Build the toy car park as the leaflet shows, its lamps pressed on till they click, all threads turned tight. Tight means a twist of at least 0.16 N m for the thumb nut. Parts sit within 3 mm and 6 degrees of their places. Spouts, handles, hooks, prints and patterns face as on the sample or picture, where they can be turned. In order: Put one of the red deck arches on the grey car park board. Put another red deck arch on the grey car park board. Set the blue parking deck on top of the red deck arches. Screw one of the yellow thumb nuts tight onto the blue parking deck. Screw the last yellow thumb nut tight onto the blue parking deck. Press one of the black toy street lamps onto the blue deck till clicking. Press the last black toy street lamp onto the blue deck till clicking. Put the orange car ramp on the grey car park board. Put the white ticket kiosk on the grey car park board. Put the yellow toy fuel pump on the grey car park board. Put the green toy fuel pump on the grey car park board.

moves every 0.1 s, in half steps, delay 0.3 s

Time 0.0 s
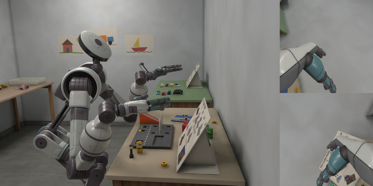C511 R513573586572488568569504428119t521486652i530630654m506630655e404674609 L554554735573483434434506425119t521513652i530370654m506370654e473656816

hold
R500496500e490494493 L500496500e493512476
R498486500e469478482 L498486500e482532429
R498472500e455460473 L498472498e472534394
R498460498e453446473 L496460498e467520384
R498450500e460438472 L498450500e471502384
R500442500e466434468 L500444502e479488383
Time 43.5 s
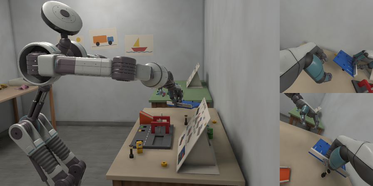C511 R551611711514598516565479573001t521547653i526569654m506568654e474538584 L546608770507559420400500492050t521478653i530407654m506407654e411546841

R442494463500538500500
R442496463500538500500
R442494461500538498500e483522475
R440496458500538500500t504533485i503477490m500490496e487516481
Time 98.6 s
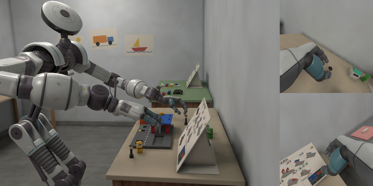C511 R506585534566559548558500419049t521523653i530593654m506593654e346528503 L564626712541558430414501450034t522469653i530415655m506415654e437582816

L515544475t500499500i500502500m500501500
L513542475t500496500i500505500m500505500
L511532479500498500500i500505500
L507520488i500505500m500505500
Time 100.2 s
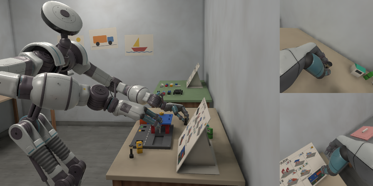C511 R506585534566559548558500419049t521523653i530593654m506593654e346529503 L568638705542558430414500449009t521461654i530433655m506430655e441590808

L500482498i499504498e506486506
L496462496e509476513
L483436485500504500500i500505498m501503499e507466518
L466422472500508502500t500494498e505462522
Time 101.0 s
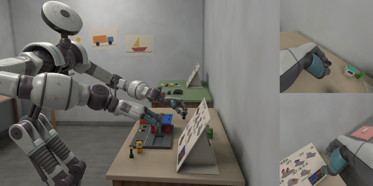C511 R506585534566559548558500419049t521523653i530593654m506593654e346528503 L564624701539558428412500452007t522458653i530432654m506430655e442585811

L429452438500516502500
L433466442498514502500
L452490459498510500500e502498500
L471512474500508500500e500502498
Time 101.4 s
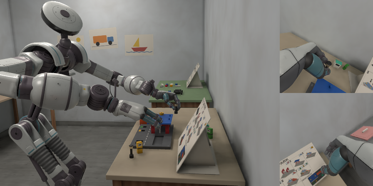C511 R506585534566559548558500419049t521523653i530593654m506593654e346529503 L549612689532558425408500461007t522459653i529432654m505431654e442579815

L489516489
hold
hold
hold
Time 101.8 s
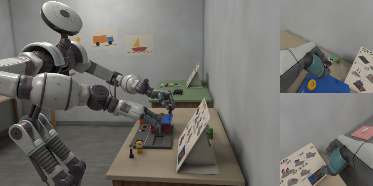C511 R506585534566558548558500419049t521523653i530593654m506593654e346528503 L540611682526558423406499467007t522459653i529432654m505431654e443579814

hold
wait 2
L500500500502500498500
L500498500504500496500
L500498500506500496500
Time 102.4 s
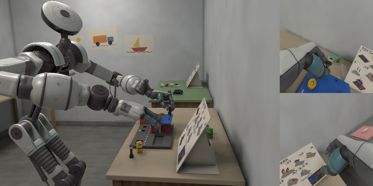C511 R506585534566559548558500419049t521523653i530593654m506593654e346529503 L540611682526558423405499467007t522459653i529432654m505431654e442579814

L500500500506500496500
L500502498504500496500
hold
L500502500
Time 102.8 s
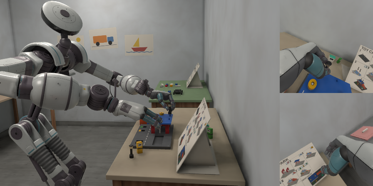C511 R506585534566559548558500419049t521523653i530593654m506593654e346528503 L540611682528560425405503468007t522459653i529432654m505431654e443579814

L500506502
L500512502
L500516500
L500514500
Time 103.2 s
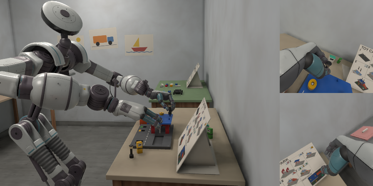C511 R506585534566559548558500419049t521523653i530593654m506593654e346529503 L540611682528560425405504468007t522459653i529432654m505431654e443580814

L500510500
hold
hold
L498508500
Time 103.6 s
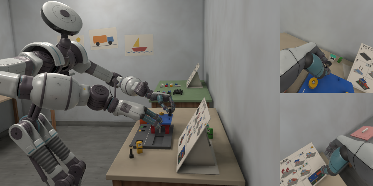C511 R506585534566559548558500419049t521523653i530593654m506593654e346529503 L540614682528560425405504468007t522459653i529432654m505431654e442581813

L500516500
L500520500
L500522500
hold
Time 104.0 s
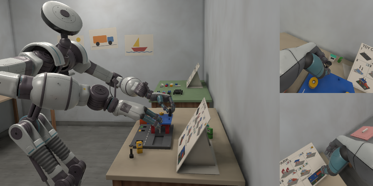C511 R506585534566559548558500419049t521523653i530593654m506593654e346528503 L540614682528560425405504468007t522458653i529432654m505431654e442582813

hold
L500514498
L500508498
L500502498
L500498498502500502500e508490500
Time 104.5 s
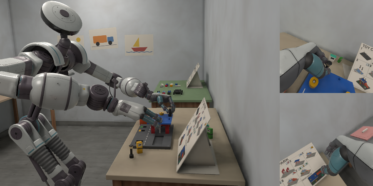C511 R505585534566558548558500419049t521523653i530593654m506593654e346529503 L540615682529560425405505468007t523458653i530432654m505431654e441583813

L500498500
hold
L500500500
hold
